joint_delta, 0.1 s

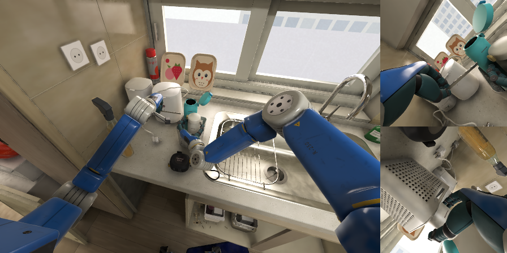R joints 84 23 -124 91 -20 -78 54, 666 -3 1079, 94 -35 -3, 35 94 0, 75, tips 15 2 125, 21 92 125, 4 92 125. L joints 32 25 -21 105 4 -71 27, 682 160 1151, 40 7 -91, -91 12 -39, 0, tips 16 -39 124, 21 -52 125, 5 -52 125. Torso joints 798. Base. Head 0 45. Camera 137 22 1593, 71 -1 -71, 0 -100 1

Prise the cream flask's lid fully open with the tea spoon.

R500500500500499500500499t500501500i500497500m500498500 Lt504481492i498514493m500507496 B500500500
